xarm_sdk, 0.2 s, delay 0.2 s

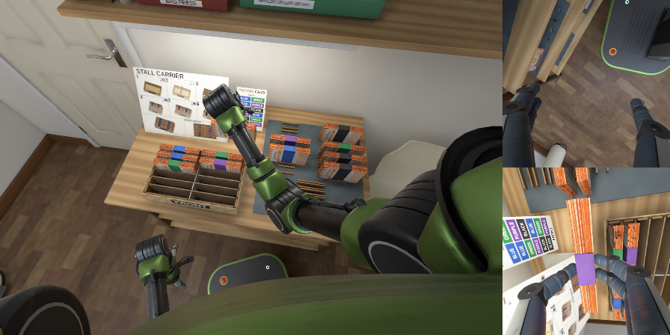R 629 -90 243, 12 -4 -99, -89 43 -13, 20, tips 0 -20 145, 12 18 146, -12 18 146. L 224 236 -14, 17 2 -99, -98 -10 -17, 126, tips 0 75 145, 12 -74 147, -12 -74 147. Base. Head -15 62. Camera 95 -16 904, 45 -12 -89, -26 -97 0
right.set_servo_cartesian([628.6, -90.0, 243.0, -172.5, 0.8, -115.7])
right.set_gripper_position(136)
right.move_thumb(0.0, -19.5, 144.6)
right.move_index(11.5, 17.9, 146.2)
right.move_middle(-11.5, 17.8, 146.3)
left.set_servo_cartesian([223.6, 236.3, -13.9, -170.1, 0.1, -84.2])
left.set_gripper_position(850)
left.move_thumb(0.0, 75.2, 145.4)
left.move_index(11.5, -74.1, 146.5)
left.move_middle(-11.5, -74.1, 146.5)
base.move(0.0, 0.0, 0.0)
head.move(-15.1, 62.2)

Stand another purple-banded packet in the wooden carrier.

right.set_servo_cartesian([598.8, 31.4, 243.5, -175.8, 1.0, -115.3])
right.set_gripper_position(35)
right.move_thumb(0.0, -10.8, 141.6)
right.move_index(11.5, 11.0, 143.8)
right.move_middle(-11.5, 9.3, 143.6)
base.move(0.0, -0.1, 0.0)
